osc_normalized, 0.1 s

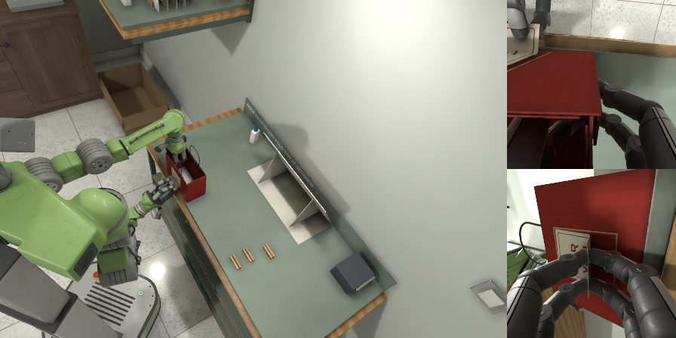R 478 -163 863, 69 -50 52, 42 -31 -85, 0, tips 18 -8 146, 18 3 146, -18 2 146, -18 -9 146. L 589 -132 891, 0 0 -100, 57 82 0, 0, tips 19 7 146, 18 -6 146, -18 -7 146, -18 6 146. Base. Camera -185 -572 2108, 58 7 -81, 33 -93 15

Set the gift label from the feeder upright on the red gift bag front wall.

[0.003, -0.001, 0.001, 0.000, 0.000, 0.000, 1.00, 0.000, 0.000, 0.000, 0.000, 0.000, 0.000, 0.000, 0.000, 0.000, 0.000, 0.000, 0.000, 0.000, 0.000, 0.000, 0.000, 0.000, 0.000, 1.00, 0.000, 0.000, 0.000, 0.000, 0.000, 0.000, 0.000, 0.000, 0.000, 0.000, 0.000, 0.000, 0.000, 0.000, 0.000]
